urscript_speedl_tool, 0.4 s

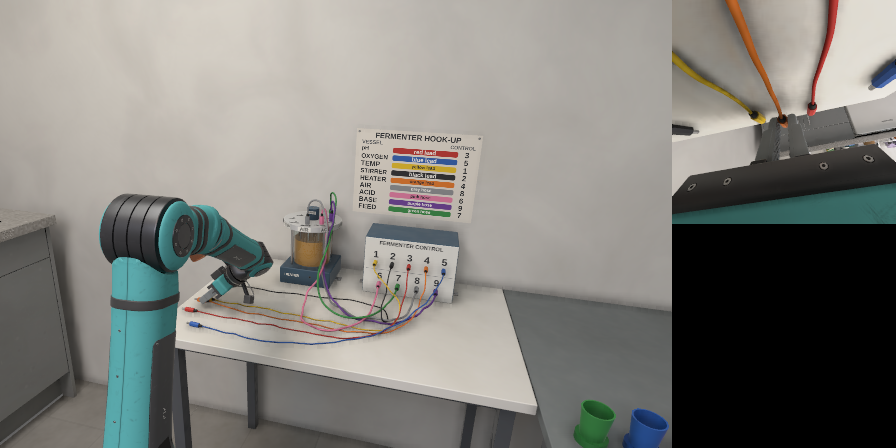R -374 621 1183, -72 67 17, -24 0 -97, 12. Camera 652, 1 30 95, 100 -4 0

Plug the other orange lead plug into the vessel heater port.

speedl(in_tool([-0.065, -0.035, -0.128, 0.33, 0.40, 0.27]), a=5)
rq_move(255)
